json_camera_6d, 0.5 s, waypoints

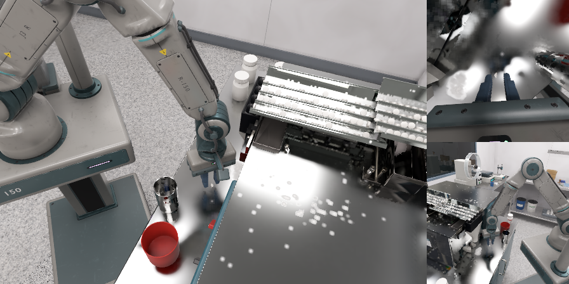R -7 102 794, -2 66 75, -93 27 -25, 22. Camera 1526, 2 -63 -77
{"arm": {"position": [-0.007, 0.102, 0.794], "rotation": [0.367, 0.703, -0.609, -0.930, 0.266, -0.254], "gripper": 0.022}}

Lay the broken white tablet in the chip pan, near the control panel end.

{"arm": {"position": [-0.003, 0.108, 0.805], "rotation": [0.368, 0.703, -0.609, -0.930, 0.267, -0.253], "gripper": 0.022}}
